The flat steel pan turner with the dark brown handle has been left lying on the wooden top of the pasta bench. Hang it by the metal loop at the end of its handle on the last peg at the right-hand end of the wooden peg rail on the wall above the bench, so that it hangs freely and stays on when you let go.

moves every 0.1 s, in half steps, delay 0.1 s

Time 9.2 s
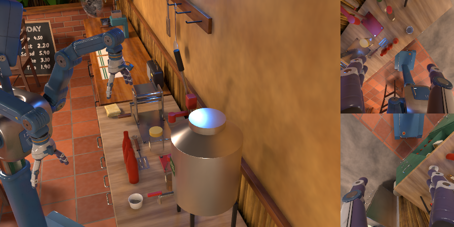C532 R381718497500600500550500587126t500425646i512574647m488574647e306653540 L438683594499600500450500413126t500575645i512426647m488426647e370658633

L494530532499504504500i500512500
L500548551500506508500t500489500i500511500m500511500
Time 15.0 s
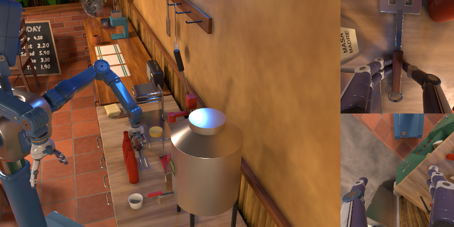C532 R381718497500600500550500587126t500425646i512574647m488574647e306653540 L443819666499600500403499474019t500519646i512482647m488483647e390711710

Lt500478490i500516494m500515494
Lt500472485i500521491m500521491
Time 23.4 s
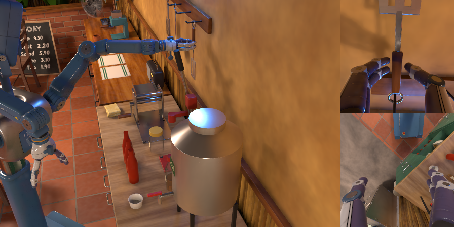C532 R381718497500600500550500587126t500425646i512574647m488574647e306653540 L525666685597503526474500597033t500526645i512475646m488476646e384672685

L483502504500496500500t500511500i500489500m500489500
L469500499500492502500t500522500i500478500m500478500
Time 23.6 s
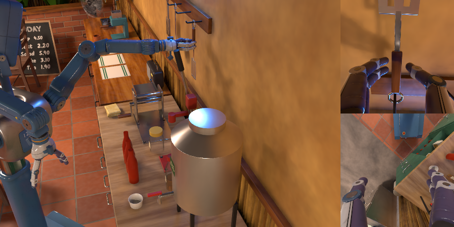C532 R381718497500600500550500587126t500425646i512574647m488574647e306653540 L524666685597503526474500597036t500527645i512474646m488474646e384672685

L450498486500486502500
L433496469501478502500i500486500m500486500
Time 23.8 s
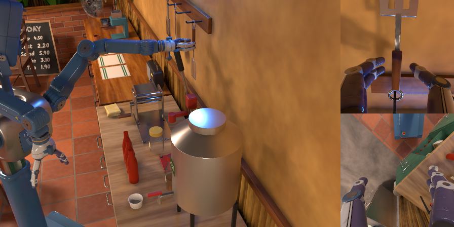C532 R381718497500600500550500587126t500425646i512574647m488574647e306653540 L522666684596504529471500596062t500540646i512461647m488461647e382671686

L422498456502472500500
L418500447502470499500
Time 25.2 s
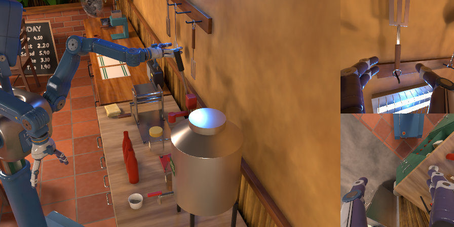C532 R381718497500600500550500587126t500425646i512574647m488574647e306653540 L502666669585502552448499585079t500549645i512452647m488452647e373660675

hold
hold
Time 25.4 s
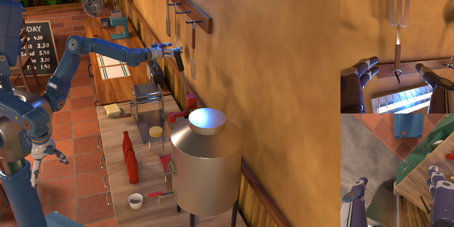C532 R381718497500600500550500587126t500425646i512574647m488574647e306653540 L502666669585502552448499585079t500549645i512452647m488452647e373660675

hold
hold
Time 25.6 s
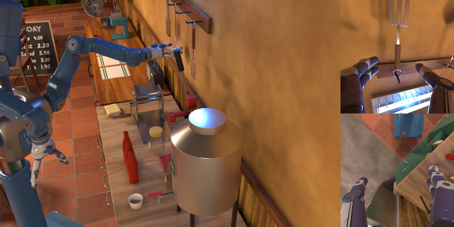C532 R381718497500600500550500587126t500425646i512574647m488574647e306653540 L502666669585502552448499585079t500549645i512452647m488452647e373660675

hold
hold
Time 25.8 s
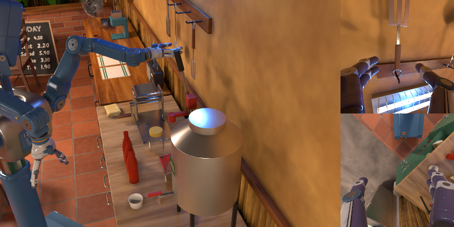C532 R381718497500600500550500587126t500425646i512574647m488574647e306653540 L502666669585502552448499585079t500549645i512452647m488452647e373660675

hold
hold
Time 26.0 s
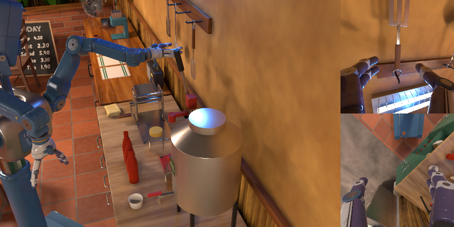C532 R381718497500600500550500587126t500425646i512574647m488574647e306653540 L502666669585502552448499585079t500549645i512452647m488452647e373660675

done
